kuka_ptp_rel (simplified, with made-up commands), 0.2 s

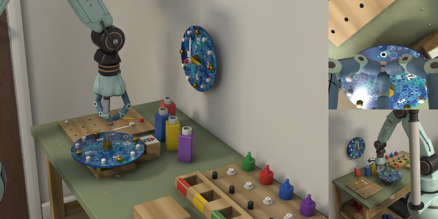R joints -3 21 121 0 30 69, 397 19 101, 0 0 -100, 40 -92 0, 7, tips 0 -12 132, 10 6 132, -9 6 132. Torso joints 278. Base. Camera -145 -1325 779, 43 81 -41, 88 -47 1

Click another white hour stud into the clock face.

PTP_REL {A1 0.05, A2 0.97, A3 0.04, A4 -0.01, A5 -1.01, A6 -0.04}
GRIP(0.0)
